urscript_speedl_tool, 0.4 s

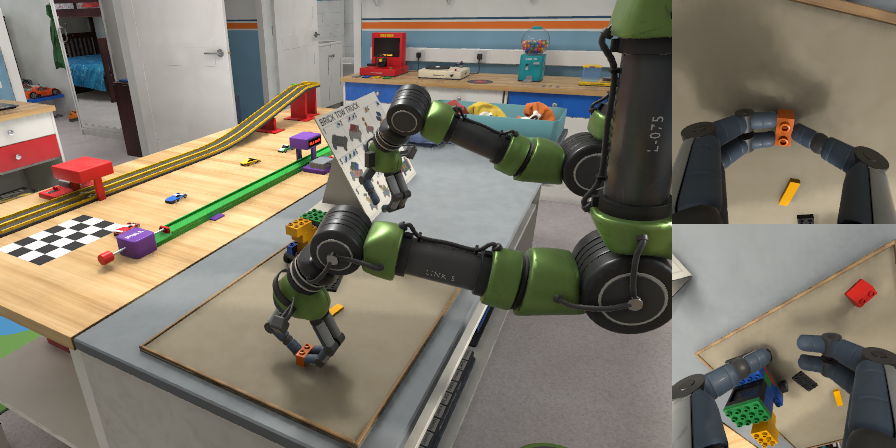R 91 415 995, 0 100 0, 59 0 -81, 26, tips 0 -22 129, 12 21 130, -12 21 131. L -63 517 628, 0 100 1, -90 0 43, 12, tips 0 15 129, 12 -14 131, -12 -14 131. Base. Camera 533, -1 41 91, 100 3 0

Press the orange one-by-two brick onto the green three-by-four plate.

speedl(in_tool([0.000, 0.000, 0.000, 0.00, 0.00, 0.00]), a=5) # right
rq_move(203) # right
set_thumb([0.000, 0.000, 0.000]) # right
set_index([0.000, 0.000, 0.000]) # right
set_middle([0.000, 0.000, 0.000]) # right
speedl(in_tool([-0.117, 0.051, -0.080, 0.01, 0.00, 0.48]), a=5) # left
rq_move(255) # left
set_thumb([0.000, 0.000, 0.000]) # left
set_index([0.000, 0.000, 0.000]) # left
set_middle([0.000, 0.000, 0.000]) # left
set_base([0.000, 0.000, 0.000])
